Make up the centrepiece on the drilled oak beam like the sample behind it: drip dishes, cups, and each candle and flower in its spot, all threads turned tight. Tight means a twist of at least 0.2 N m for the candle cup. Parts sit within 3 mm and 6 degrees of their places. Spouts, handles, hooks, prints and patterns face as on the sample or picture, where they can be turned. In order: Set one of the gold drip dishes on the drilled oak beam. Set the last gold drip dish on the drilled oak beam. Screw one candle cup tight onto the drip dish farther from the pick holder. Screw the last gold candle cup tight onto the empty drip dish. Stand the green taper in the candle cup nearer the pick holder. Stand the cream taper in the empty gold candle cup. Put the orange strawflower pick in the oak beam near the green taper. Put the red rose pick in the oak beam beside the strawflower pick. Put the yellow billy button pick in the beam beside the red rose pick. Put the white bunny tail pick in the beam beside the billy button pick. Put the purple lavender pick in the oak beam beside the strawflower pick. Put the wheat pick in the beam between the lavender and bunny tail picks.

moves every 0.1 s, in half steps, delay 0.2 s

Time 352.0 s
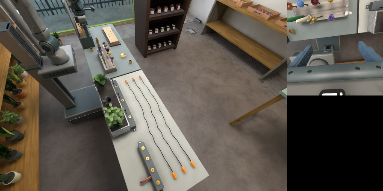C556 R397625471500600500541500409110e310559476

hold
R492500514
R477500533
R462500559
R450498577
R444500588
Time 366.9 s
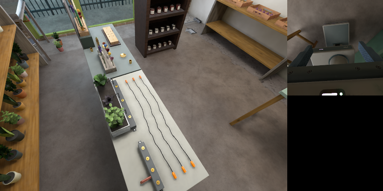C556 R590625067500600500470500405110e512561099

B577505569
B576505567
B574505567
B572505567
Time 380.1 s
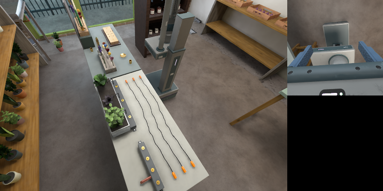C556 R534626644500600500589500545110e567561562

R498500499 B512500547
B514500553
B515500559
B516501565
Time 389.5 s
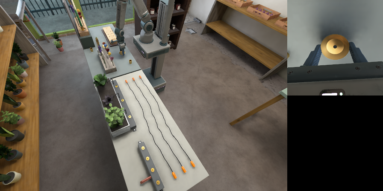C556 R443708534500600500453500588065e471570559

R442474596
R442474596
R442472596
R443474597e500502554
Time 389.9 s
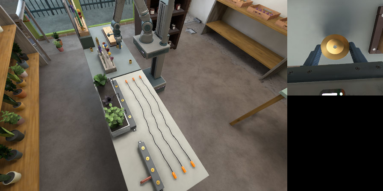C556 R432703552500600500453500588065e472568572

R444480595
R446494592
R450502582
R462508561
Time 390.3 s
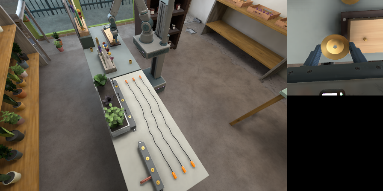C556 R421698572500600500453500588065e471569583

R476508539
R490504517
R497500505500500500500
hold
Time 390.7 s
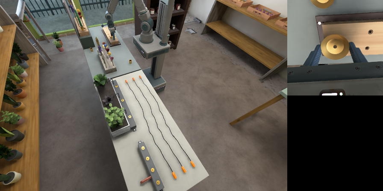C556 R414700583500600500453500588065e468571587

R500500500
hold
R500504504
R498508508
R498510508
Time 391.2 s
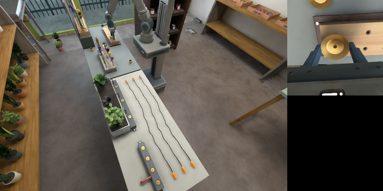C556 R414700583500600500453500588065e467571588

R498510503
R500512500
R501516498
R500516500
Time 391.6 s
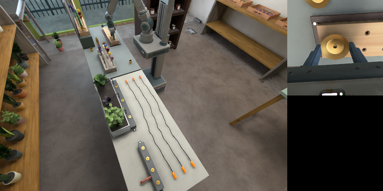C556 R414702585500600500453500588065e465573588

R500516500
hold
hold
hold
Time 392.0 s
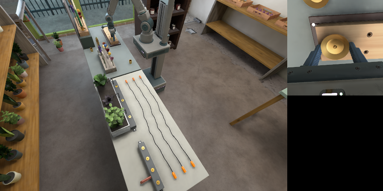C556 R414705585500600500453500588065e463574588

R500500500500500500513
hold
hold
hold
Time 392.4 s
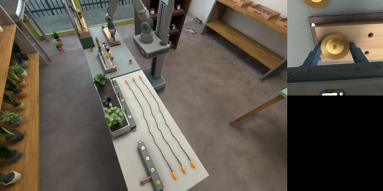C556 R414705584500600500453500588078e463574588

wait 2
R500482500
R496466495500500500510
R481466481
R462482463
